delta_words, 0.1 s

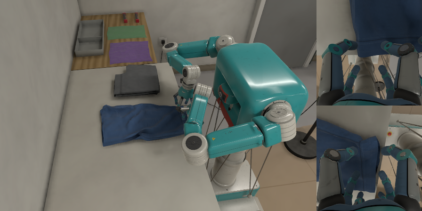R 134 895 935, -13 99 -8, 82 7 -56, 62, tips 0 -38 123, 38 0 123, 0 37 123, -38 0 123. L 163 888 808, -14 99 6, -82 -15 56, 62, tips 0 38 123, 37 0 123, 0 -37 123, -37 0 123. Base. Camera 946, 0 69 72, 100 0 0

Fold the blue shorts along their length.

R down 13 tipaway 0 close 1t500500500i500500500m500500500r500500500 L down 15 away 3 tipnear 1 open 1t500500500i500500500m500500500r500500500
